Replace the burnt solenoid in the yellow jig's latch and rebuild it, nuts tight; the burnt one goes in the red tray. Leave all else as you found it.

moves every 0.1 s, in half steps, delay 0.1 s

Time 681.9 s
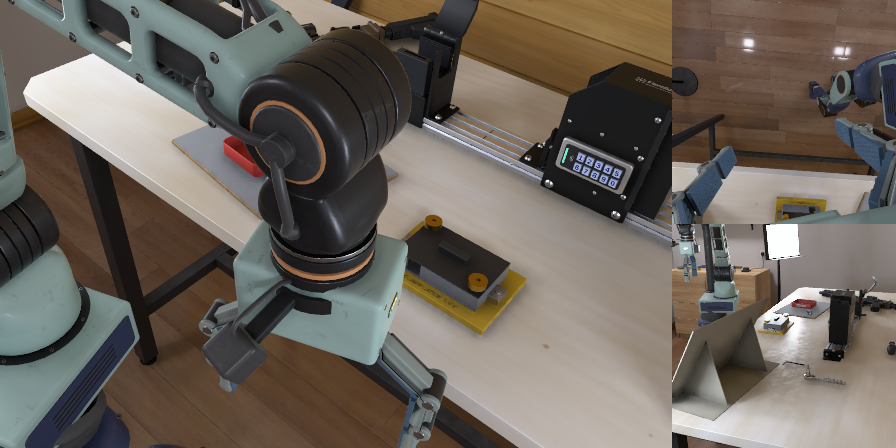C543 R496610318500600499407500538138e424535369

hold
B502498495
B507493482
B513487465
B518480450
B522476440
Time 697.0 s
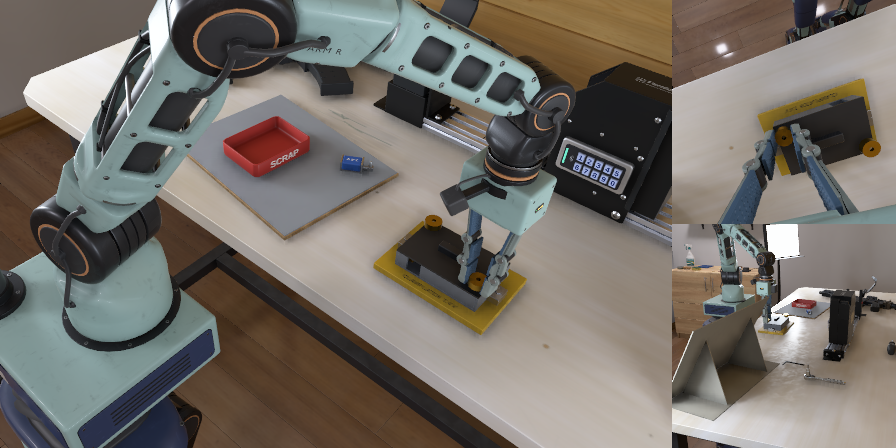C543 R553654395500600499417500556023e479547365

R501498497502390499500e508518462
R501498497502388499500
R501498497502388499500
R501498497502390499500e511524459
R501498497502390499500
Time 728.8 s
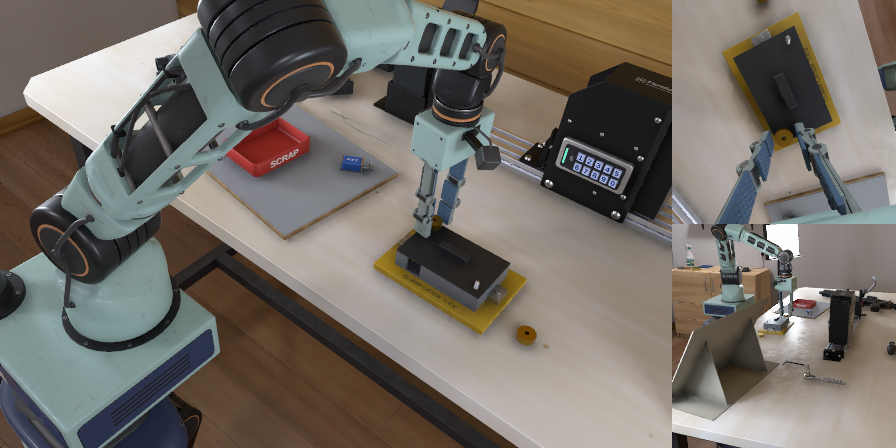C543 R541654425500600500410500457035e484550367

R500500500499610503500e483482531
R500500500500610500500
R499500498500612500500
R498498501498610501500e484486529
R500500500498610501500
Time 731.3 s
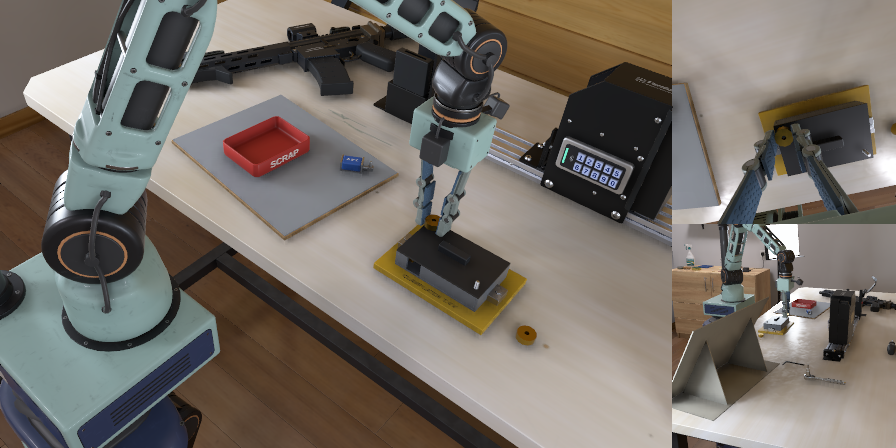C543 R541654425500600500575500434024e472541394

hold
R502500499500474500500
R502500499500428500500
R502500499500400500500
R502500499502390499500
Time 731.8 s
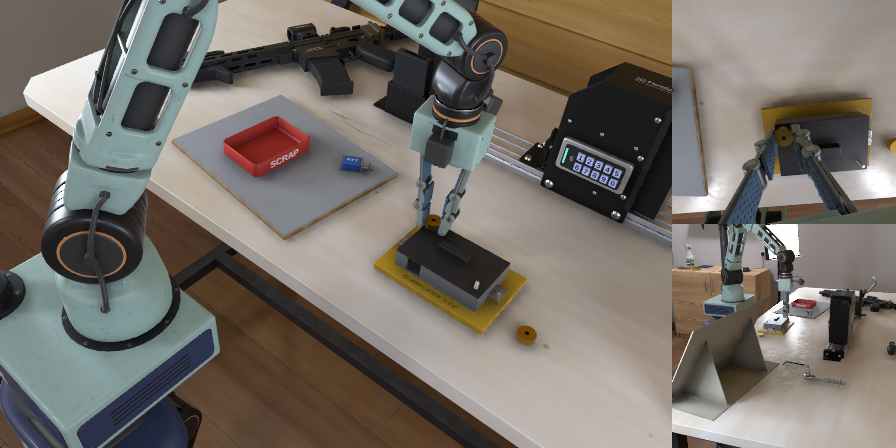C543 R541654425500600500589500454023e472541393

R502500499502388499500
R502500499502388499500e508504477
R502500499502388499500
R502500499502388499500
R499500498502388499500
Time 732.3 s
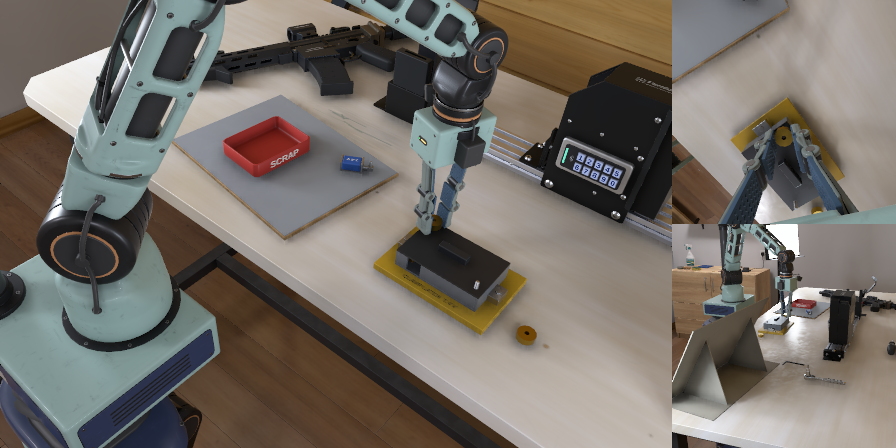C543 R541654425500600500577501564023e475542388

R499500498502390499500e508504473
R499498498502390499500
R499498498502388499500
R499498498502388499500
R499498498503388501500e513508469
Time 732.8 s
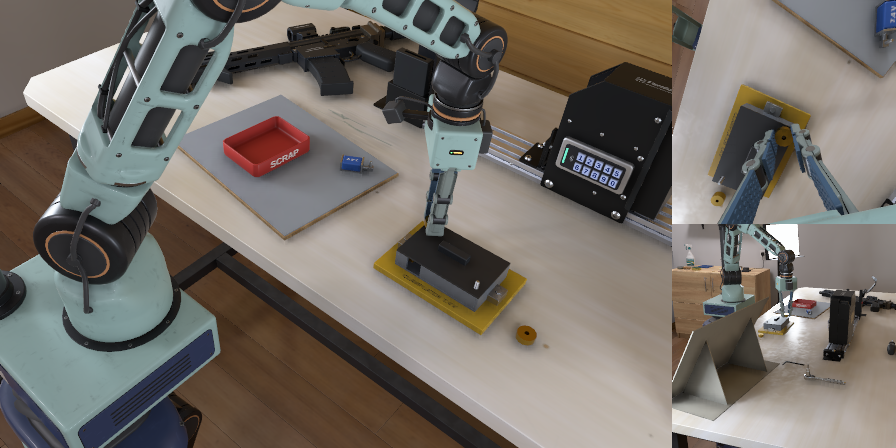C543 R541654425500600499482501598023e477544382

R501498497503390501500
R501498497503390501500
R501498497503388501500e516514465
R501498497503388501500
R501498497503390501500e518520460
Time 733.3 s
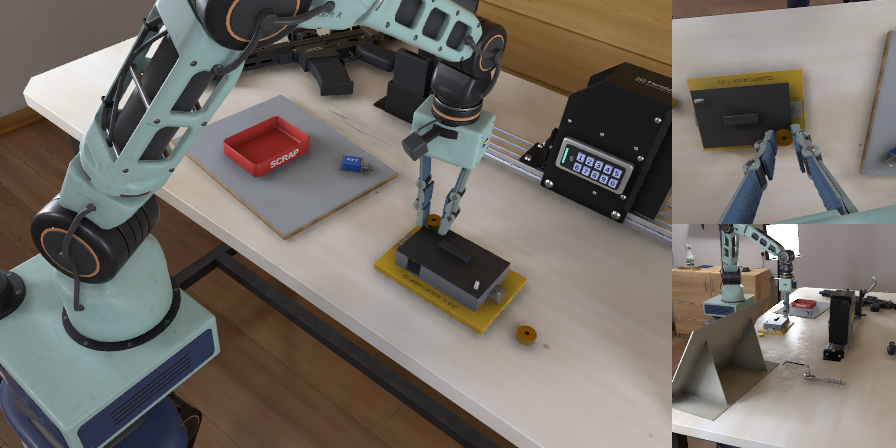C543 R541654426500600499410500543023e481546375

R501498497502390499500
R501498497502388499500
R501498497502388499500e526528459
R501496497502390499500
R501496497502388499500
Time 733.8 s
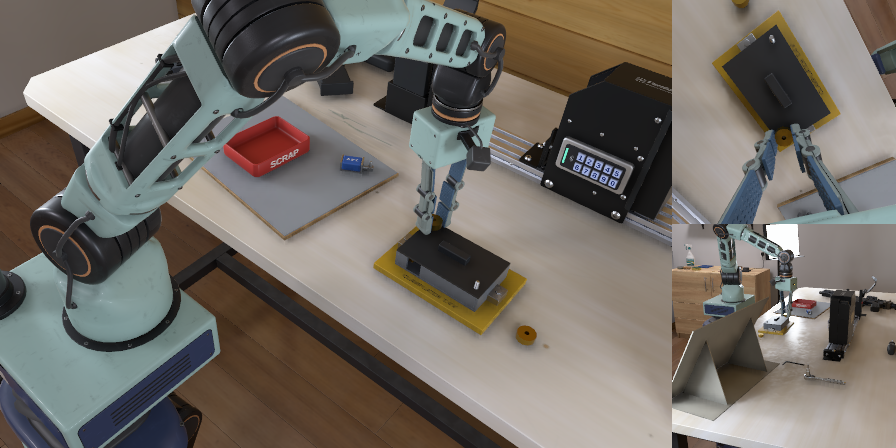C543 R541654426500600500425500434023e488554363

R501496497502388499500
R501496497502388499500e527540460
R501496497502414499500
R501496497502458499500
hold
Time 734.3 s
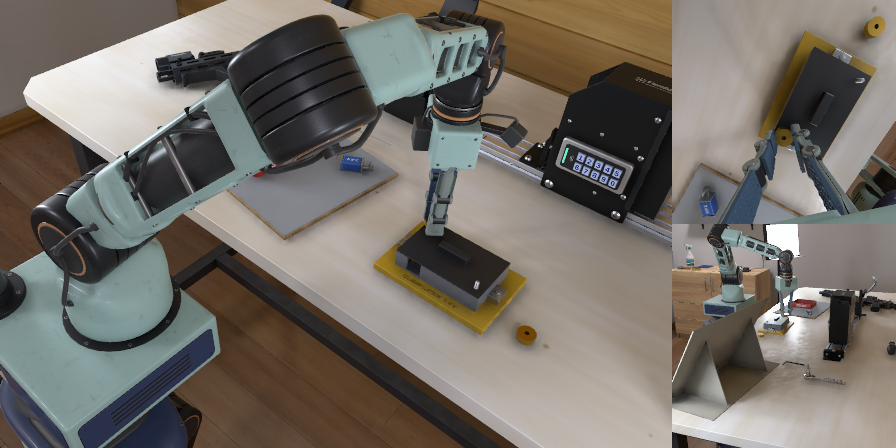C543 R541654426500600499506499400023e493562356

hold
R501496497502502499512
hold
hold
hold
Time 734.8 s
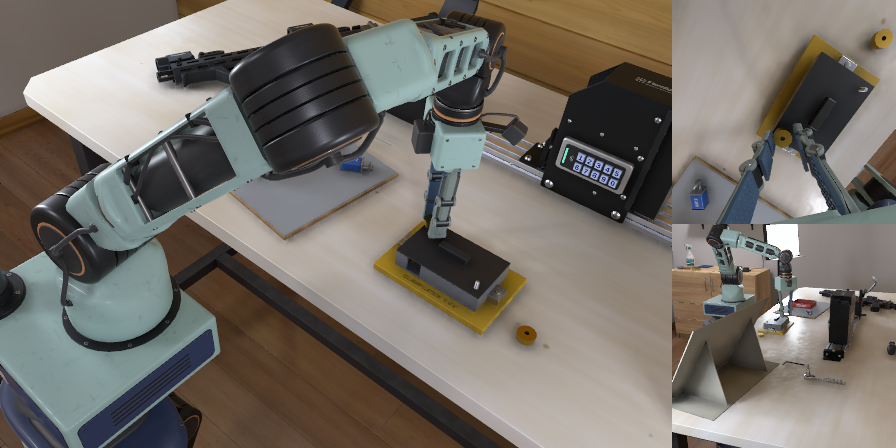C543 R542654425500600500507500400035e493562355

R500502500500508500500
R500502500500548500500
R498500501499588503500
R499500503499606503500
R501500502500612500500e477468534
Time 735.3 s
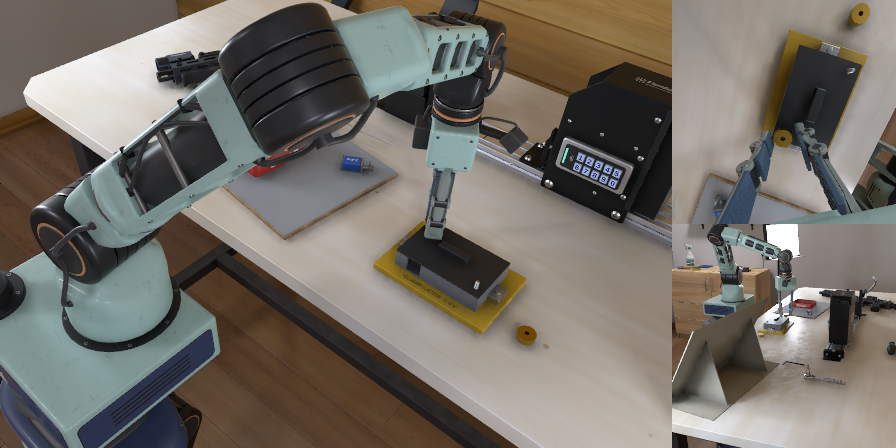C543 R541654425500600500463500407035e489556361

R500500500500612500500
R499500498498610501500
R500500500498612501500
R501498502500610500500e479478533
R500498500500610500500
